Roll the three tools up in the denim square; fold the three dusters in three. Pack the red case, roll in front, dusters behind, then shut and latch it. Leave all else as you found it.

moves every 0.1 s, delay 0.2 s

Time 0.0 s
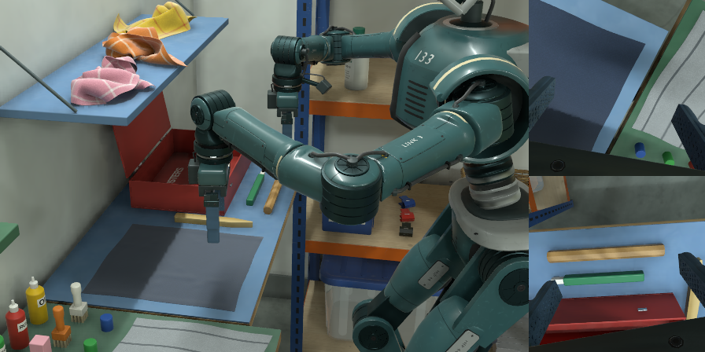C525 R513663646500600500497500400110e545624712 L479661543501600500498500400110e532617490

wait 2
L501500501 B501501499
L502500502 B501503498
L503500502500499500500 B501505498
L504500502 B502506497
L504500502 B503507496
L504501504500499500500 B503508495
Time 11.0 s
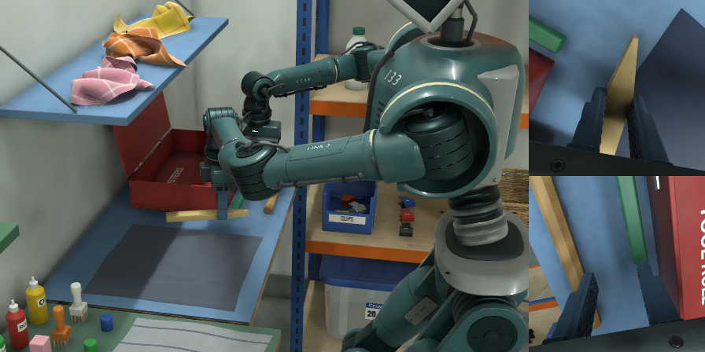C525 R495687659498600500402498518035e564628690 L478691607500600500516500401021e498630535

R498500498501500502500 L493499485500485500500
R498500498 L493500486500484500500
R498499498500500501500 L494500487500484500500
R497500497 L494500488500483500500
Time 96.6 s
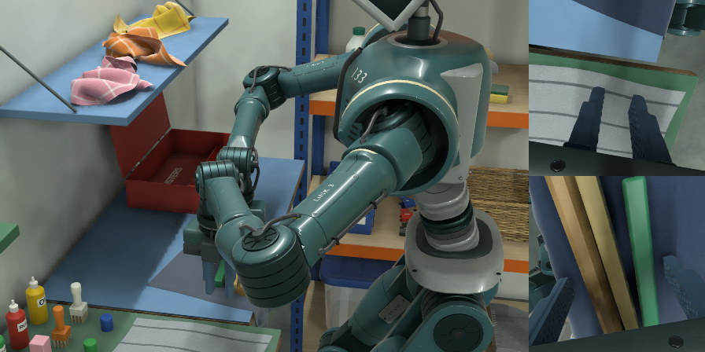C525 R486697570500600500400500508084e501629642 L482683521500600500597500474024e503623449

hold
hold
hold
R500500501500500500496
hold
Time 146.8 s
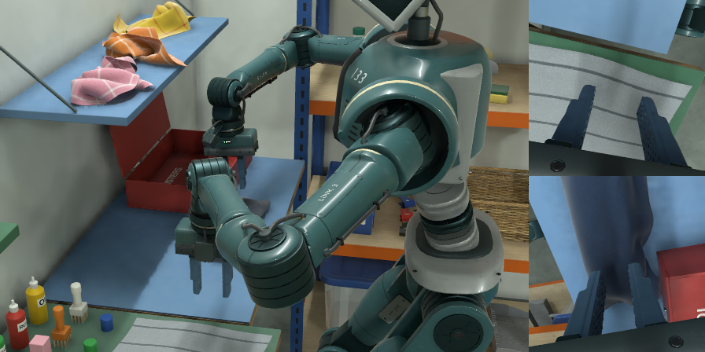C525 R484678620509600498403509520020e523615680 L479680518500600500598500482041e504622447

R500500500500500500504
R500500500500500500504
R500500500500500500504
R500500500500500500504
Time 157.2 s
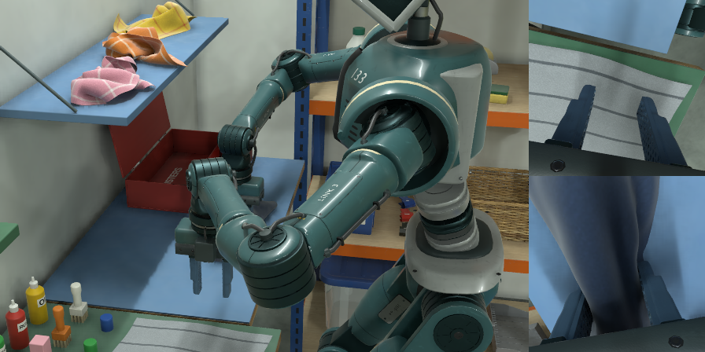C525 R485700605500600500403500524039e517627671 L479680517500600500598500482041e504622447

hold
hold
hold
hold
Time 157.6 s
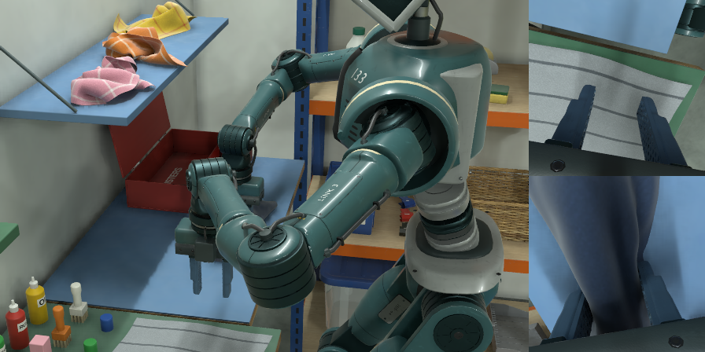C525 R485700605500600500403500524039e517627671 L479680517500600500598500482041e504622447

hold
hold
R499499495
R498498490
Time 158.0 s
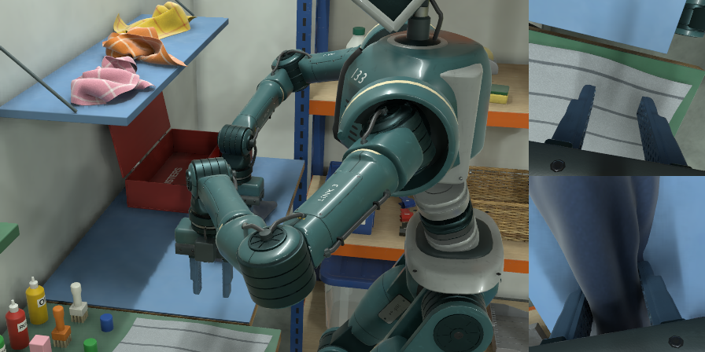C525 R485700605500600500403500524039e517627671 L479680517500600500598500482041e504622447

R496498485
R494499481500499500500
R493500477
R491500474501498500500
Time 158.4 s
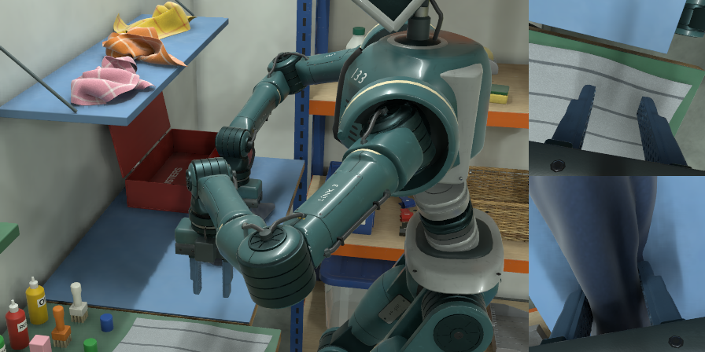C525 R484699600500600500403500524039e515628668 L479680517500600500598500482041e504622447

R489500472
R488499470500499500500
R489499470499499500500
R489499473499498501500
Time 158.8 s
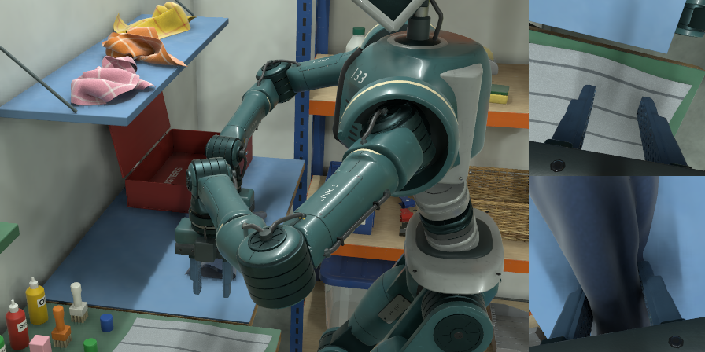C525 R480699588500600501402500522039e508629658 L479680517500600500598500482041e504622447

R490500476
R491500479500499500500
R494499484500499500500
R496499490
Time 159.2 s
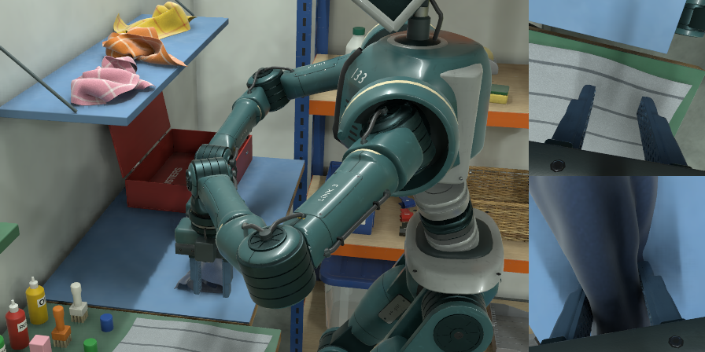C525 R475699577500600500402500520039e503631646 L479680517500600500598500482041e504622447

R498500496500499501500
R499501499
hold
hold
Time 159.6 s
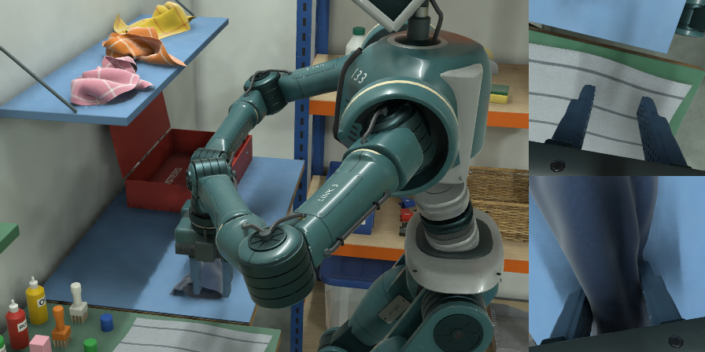C525 R474699573500600500402500518039e502631641 L479680517500600500598500482041e504622447

hold
hold
R500500500500500500510
hold
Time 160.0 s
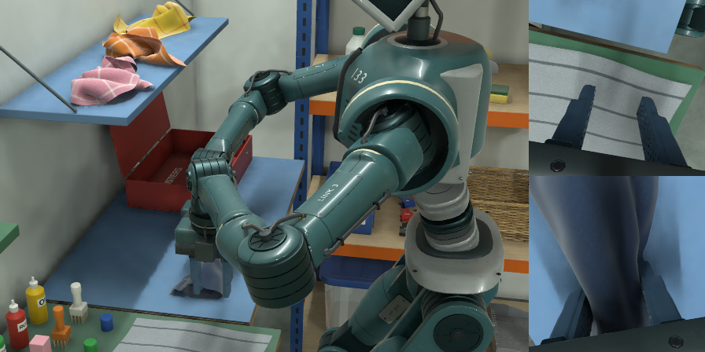C525 R474699573500600500402500518039e502631641 L479680517500600500598500482041e504622447

hold
hold
R500500500500500500507
hold
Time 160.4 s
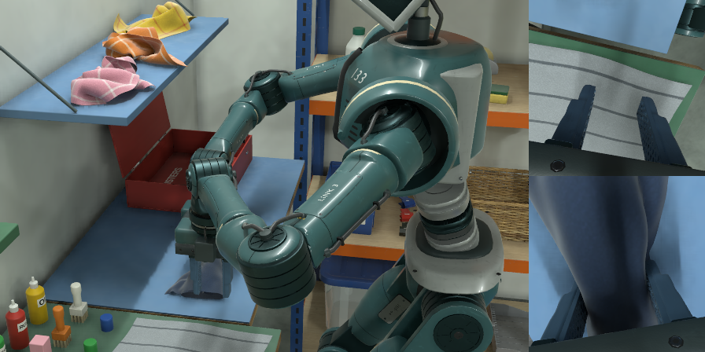C525 R474699573500600500402500518049e502631641 L479680517500600500598500482041e504622447

hold
hold
R500495501
R500483501
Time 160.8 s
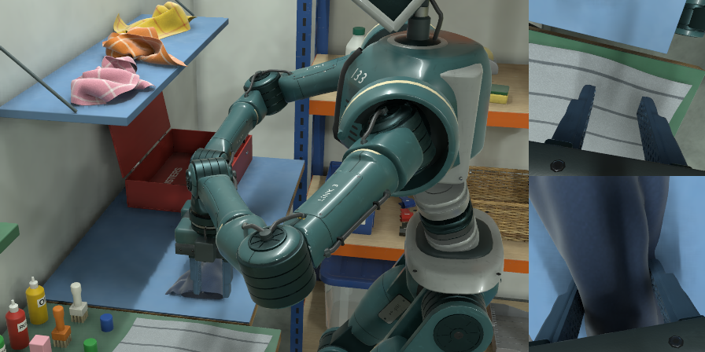C525 R474699573500600500402500518056e502631641 L479680517500600500598500482041e504622447

R500473502
R500470503
R499476506500500499497 L499500501500500500497
R499487509 L497501504
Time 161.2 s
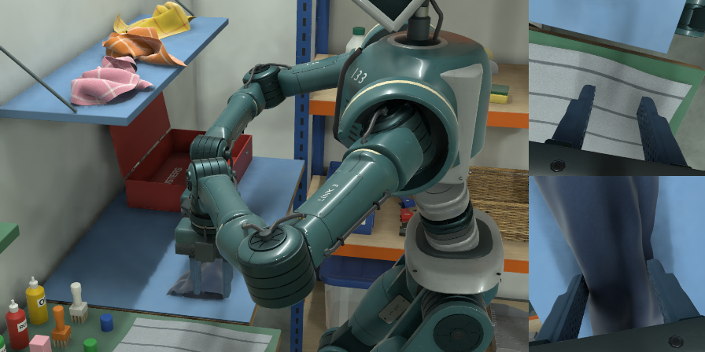C525 R473689574499600500402499518056e501626643 L479680517500600500598500482041e504622447

R499495513500500500500 L493502510
R500498519500500500497 L488503516500500500497
R500499524 L483503521500500500495
R500499529500500500497 L479504526
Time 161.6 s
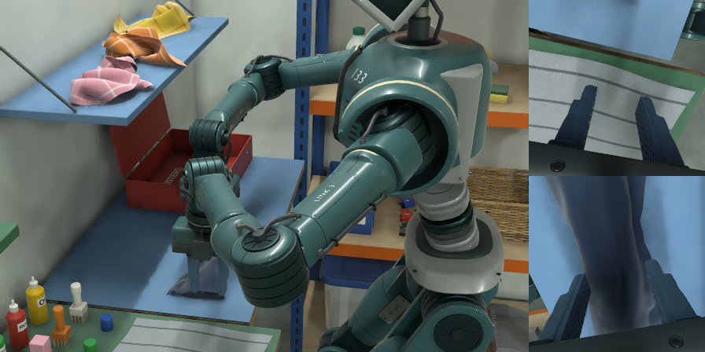C525 R473686579500600500402500518050e501624647 L476681520500600500598500482035e502623449

R500499534 L476505531500500500497
R500500538500500500497 L474506534
R501500532e513493523 L478505529
R501500516501500500497 L489503514
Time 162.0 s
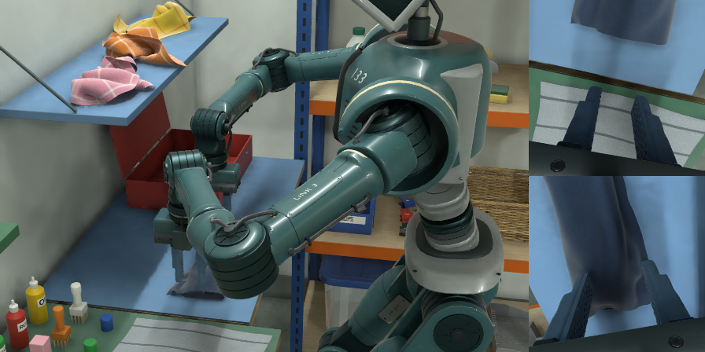C525 R473685592500600500402500518044e506623657 L467683533501600500598499482030e493628460

L497501503500500501500
R500500499500500499497
hold
R500500500500500500497
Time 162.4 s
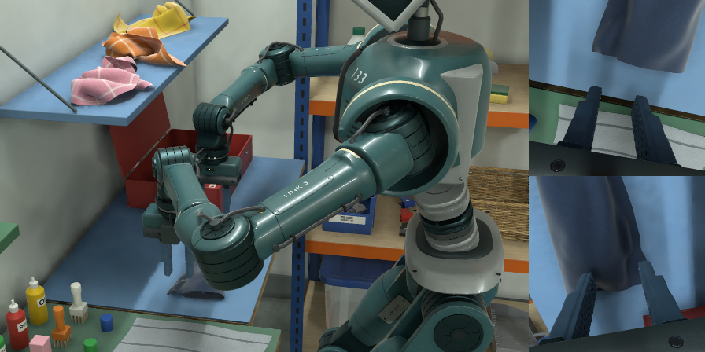C525 R473685599500600500402500518038e509621663 L462684538500600499598500482030e488630468

hold
R500500500500500500491 L500500500500500500496
R497504504 L498505506
R494510510500500500496 L496511514500500500496
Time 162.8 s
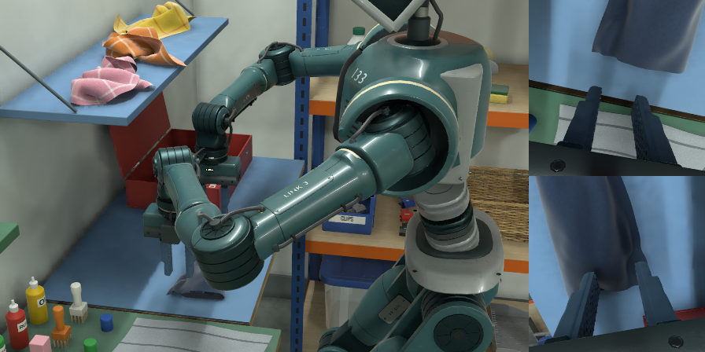C525 R473685599500600500402500518031e509621663 L462684538500600499598500482028e488630468

R492514513 L496515518
R493514512500500501496 L496515516500500500496
R494513509 L496515512
R496513506 L496514509
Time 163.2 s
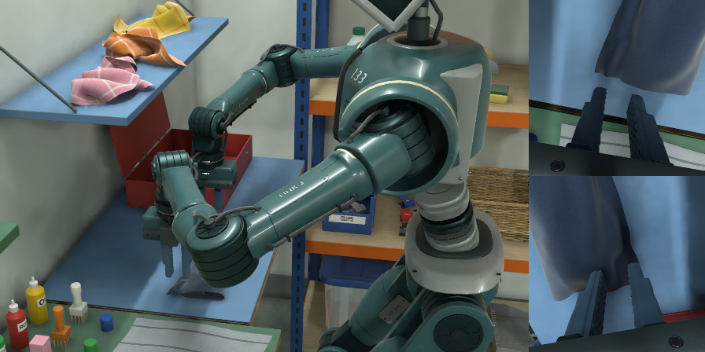C525 R471689603500600500402500518019e510622664 L461689544500600499598500482018e486632473

R497513505 L497514506
R498513503 L498514504
R498512502 L498512502
R499511501 L499511501
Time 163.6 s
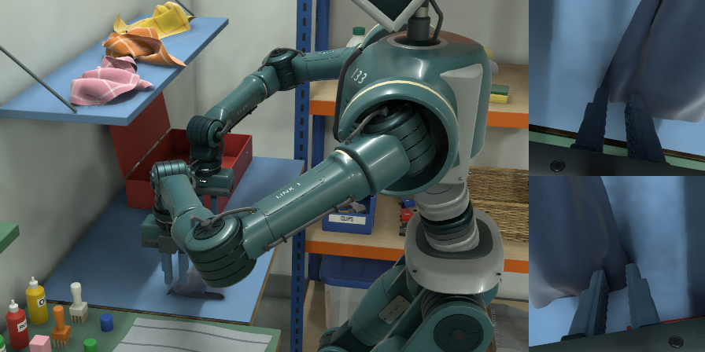C525 R469695605499600500402499518018e512625665 L459695548500600499598500482018e485635478

R500508500 L499508500
R500505500 L500506500
R500503500 L500504500
R500503500
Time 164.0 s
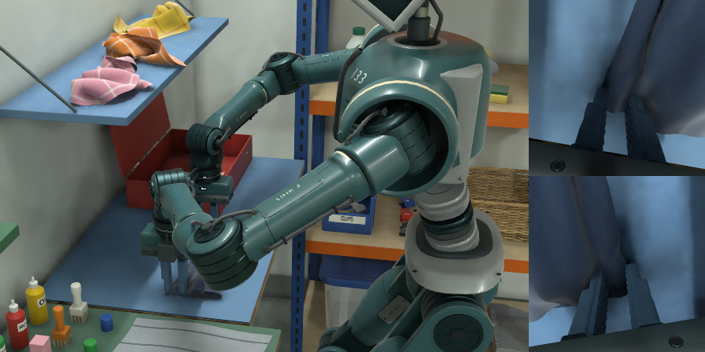C525 R469699606499600500402499518018e512627664 L459699548500600499598500482018e486637479

L500503500
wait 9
R500503500500500500491 L500503500500500501491
R500503500500500500491 L500503500500500501491
R500502500500500500491 L500503500500500500492
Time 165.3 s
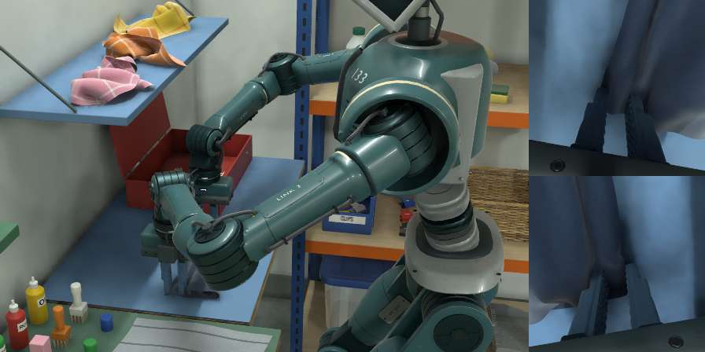C525 R469700606499600500402499518018e512627664 L459700548500600499598500482018e486637479

R500503500500500500495 L500503500500500500495
hold
R500503501
hold
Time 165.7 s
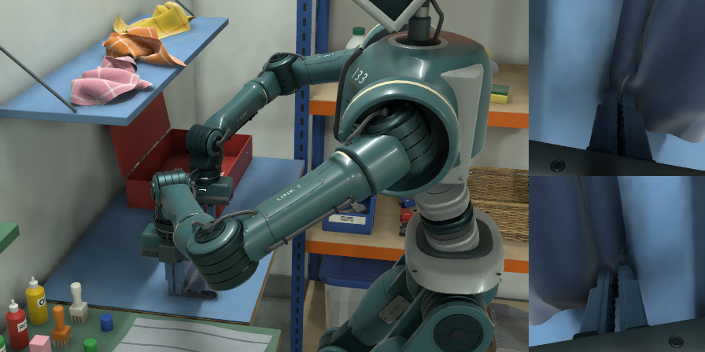C525 R469700606499600500402499518002e512627664 L459700548500600499598500482002e486637479

hold
hold
hold
hold
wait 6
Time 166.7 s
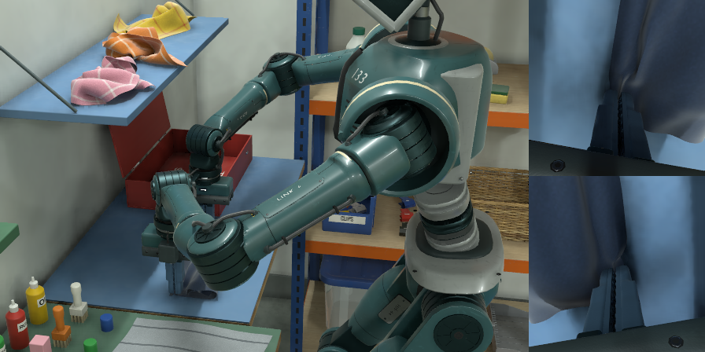C525 R469700606499600500402499518002e512627664 L459700548500600499598500482002e486637479

hold
hold
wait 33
R500495501 L499495499
R499487501 L499487500
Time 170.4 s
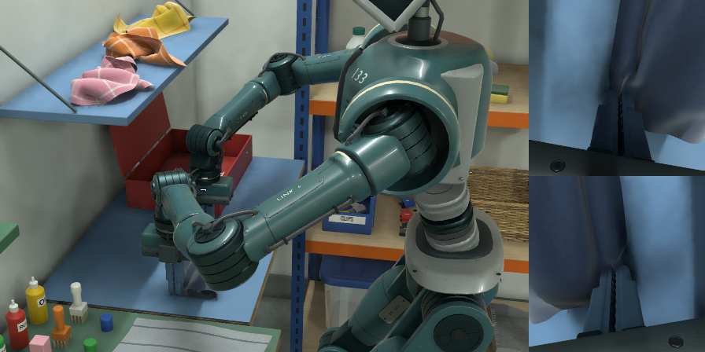C525 R469700606499600500402499518002e512627664 L459700548500600499598500482002e486637479

R498482500 L499482500
R498482500500500499500 L499482500500500499500
R497482501500500498500 L497482500500500498500
R495481501500500497500 L495481501500500497500
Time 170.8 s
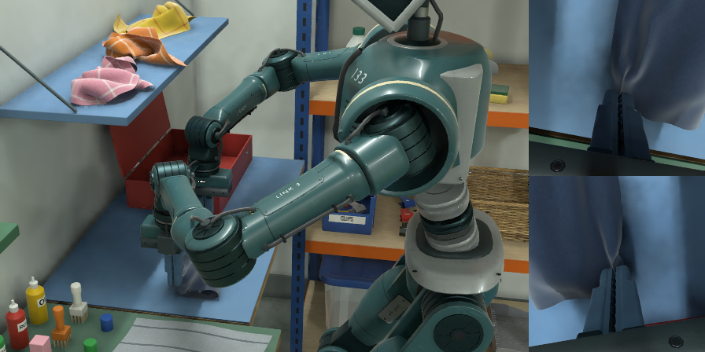C525 R468694606500600500402500518002e512625665 L458694548500600499598500482002e485635478

R494483501499500497500 L493483502499500497500
R492486501499500497500 L492486502499500497500
R491489502500500496500 L492489502499500496500
R491492501500500496500 L490492502499500496500
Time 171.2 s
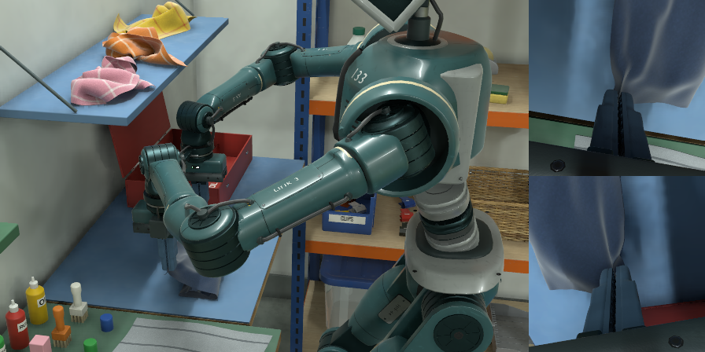C525 R465686606504600499402504518002e510621664 L456686549505600499598495482002e482631480

R489495502499500497500 L489496502499500497500
R488497502499500497500 L489497502500500498500
R493499502 L492498501
hold
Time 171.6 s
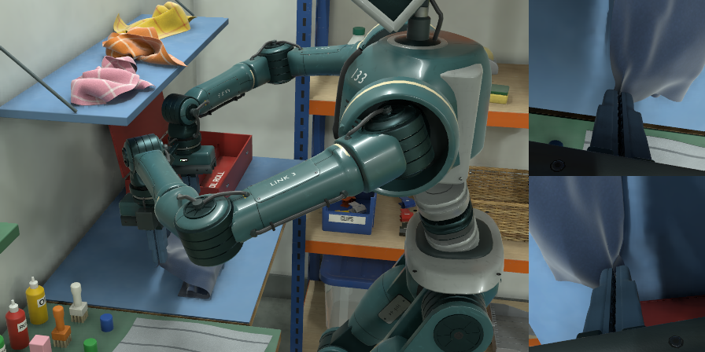C525 R461683607509600498402509518002e508620662 L452683549509600498598490482002e481630483

hold
hold
R493508501500500499500 L494508501499500498500
R486514502500500497500 L487515502499500496500
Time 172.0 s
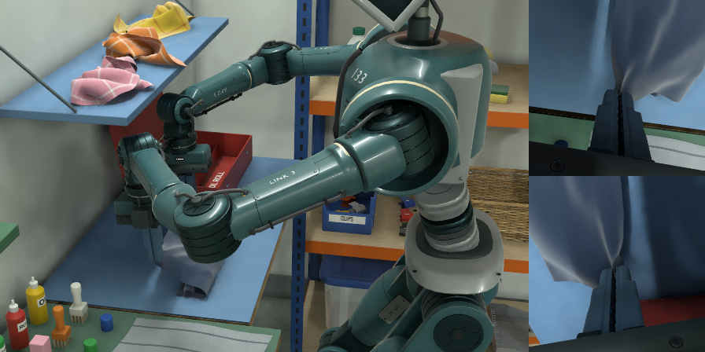C525 R460683607510599498402510518002e507619661 L450683550510600498598490482002e480629485

R486515503499500496500 L486516502499500496500
R490513502499500497500 L489513502500500498500
R493512501 L493511502500500499500
R495511501500500499500 L495510501
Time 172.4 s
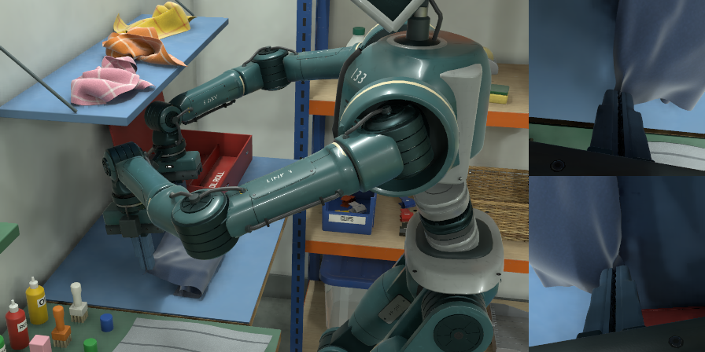C525 R455688608515599497403515518002e505622656 L445689550515599497597485482002e479630489

R496509501 L496509500500500499500
R498508500500500499500 L498508500
R500508500500500499500 L500509500499500498500
R501509500500500498500 L501509500499500498500
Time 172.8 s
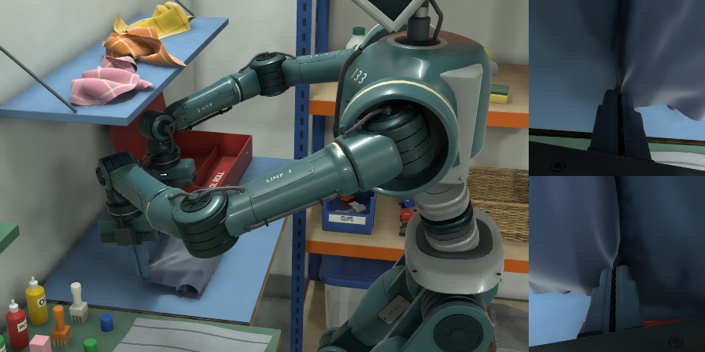C525 R453693609517599497403517518002e504624653 L443693551517599497597483482002e479632492

R501507500499500498500 L501507500500500498500
R501505499499500498509 L501505499500500498510
L501503500500500499509
hold
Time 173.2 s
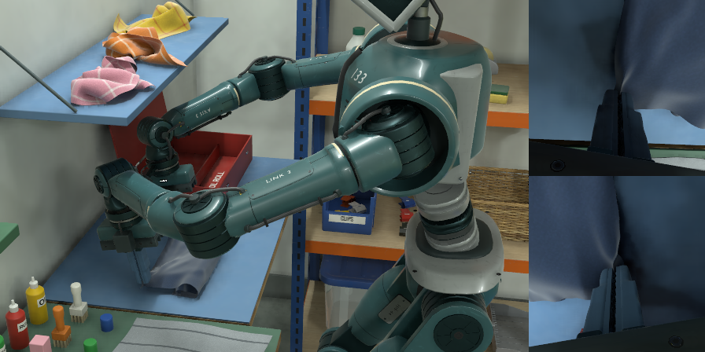C525 R454696609520598496404520517007e504626651 L444696551520598496596480482003e479633494

hold
R500500501500500500511 L500499500500500500511
L499500500
R499500500
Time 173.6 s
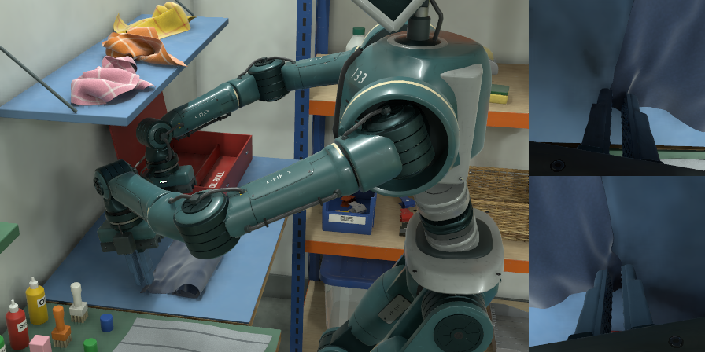C525 R454696608520598496404520517015e504626651 L444697551520598496596480482011e479634495

hold
R500499500500500500504 L500499500500500500504
R499496500 L499496500
R498492501501501502504 L497491500500500502504
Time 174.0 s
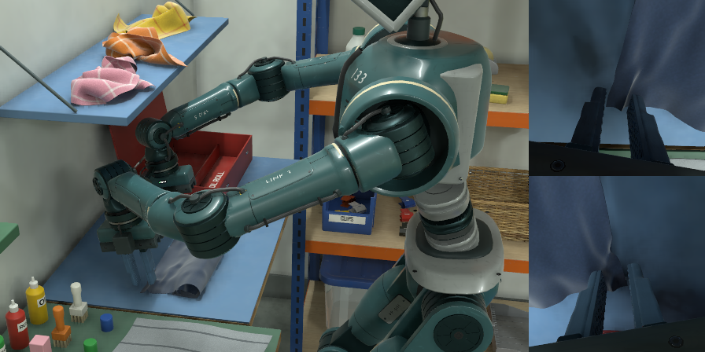C525 R453696609520598496404521517026e503626651 L444697551520598496596479482026e479633495

R497486501 L497486500
R496483501500500502500 L497483501500500502500
R497489500 L498489501
L499496500
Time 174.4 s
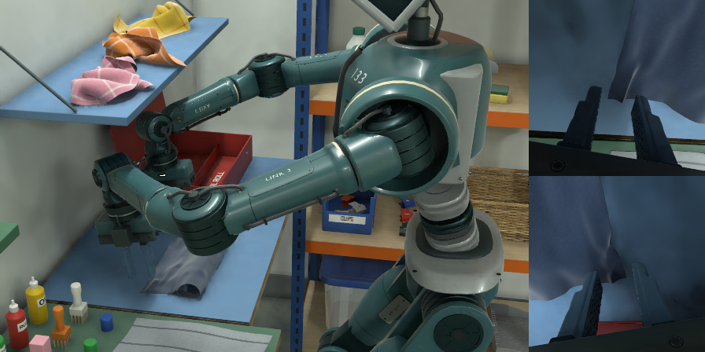C525 R452692609518598497403518518030e503624652 L443692551518598496597482482030e479632494

L500500500
hold
R501499498501500501513 L502500498500500501503
R506496492501500503500 L509495487501500503500
R512492486501500506524 L516490475502500506507
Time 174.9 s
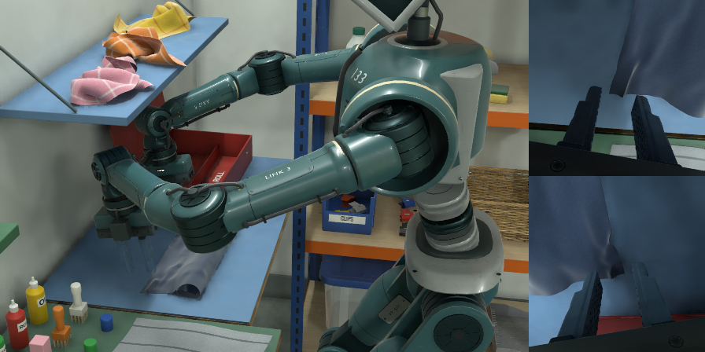C525 R452690609517598497403518518030e503623652 L442690551517598496597482482030e478630494

R514491483501500508500 L519488470502500507500
R513492482501500507520 L520489471501500507503
R512495483501500507500 L521490472501499507500
R511497483501500507507 L522490472501500506500
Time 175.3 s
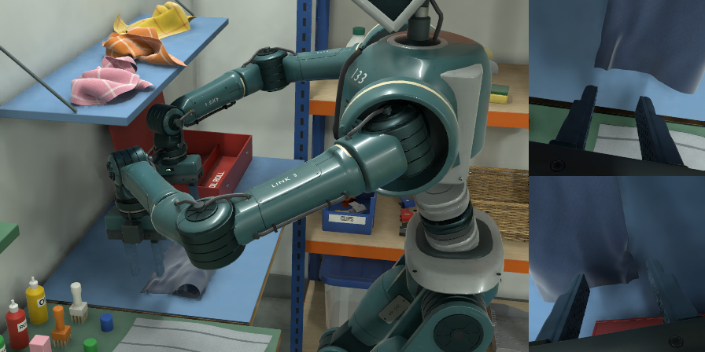C525 R457687603508600498402508518060e505621656 L449686540508600498598492481040e484629475

R511498482501500504500 L523490472501500503500
R511499482 L523491472
R510500482 L523492473
R510501482500500500503 L524492473
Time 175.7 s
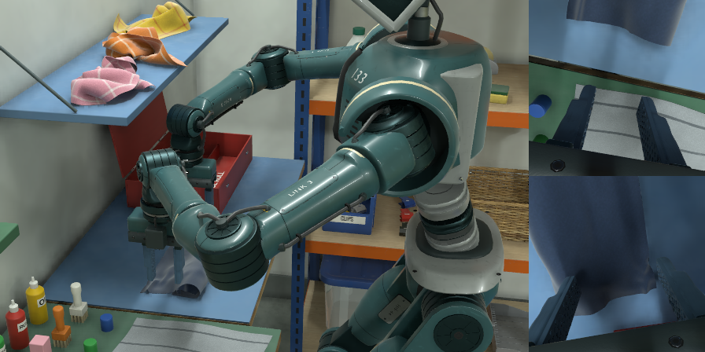C525 R462685595500600500402500518072e504621655 L459681528500600500598500482040e493626459

R510501482 L525492473
R510501482 L526492473
R509500482 L526492474
R509500482500500500503 L525493475
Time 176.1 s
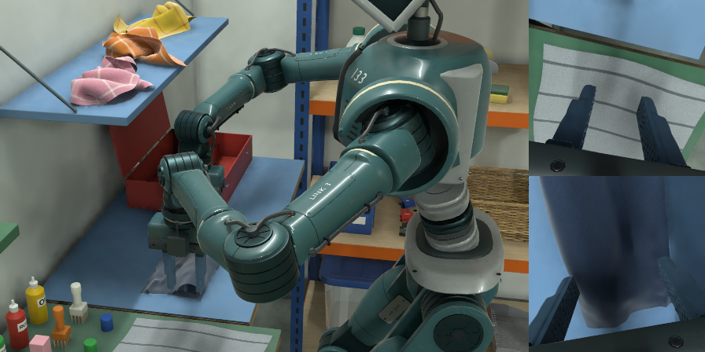C525 R466686588500600500402500518075e503622652 L469678518500600500598500482040e501623450

R508501482 L525493475
R507502483 L526494475
R506502483 L527495475
R505501484 L525495477500500500500
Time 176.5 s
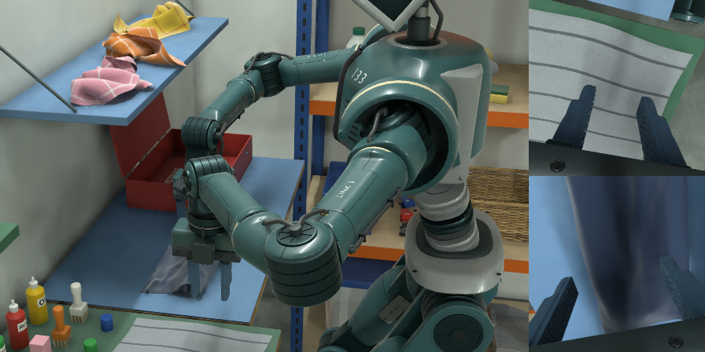C525 R470686580500600500402500518078e501623647 L480675506500600500598500482040e514616440

R503501490 L516496486
R501500496500500500503
hold
R500500500
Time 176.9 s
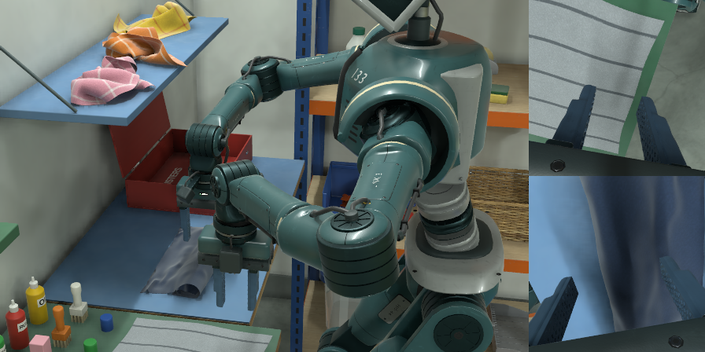C525 R472686573500600500402500518078e500624642 L490672497500600500598500482040e528609433

hold
hold
hold
R497504502500501500497
R494509503500503500500
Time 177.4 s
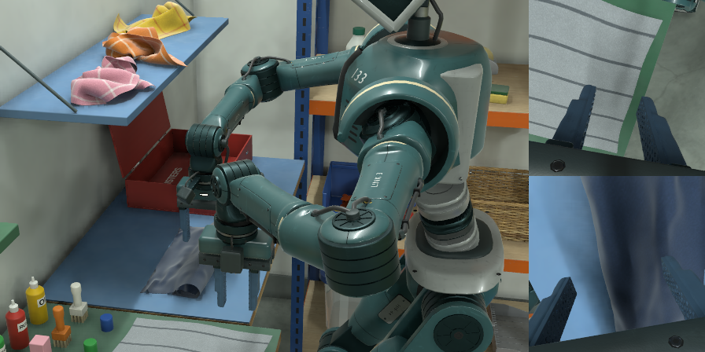C525 R472687573500600500402500518081e500624642 L490672497500600500598500482040e528609433

R494511502500503500500
R496511501500503500500
R498511501
R499512500
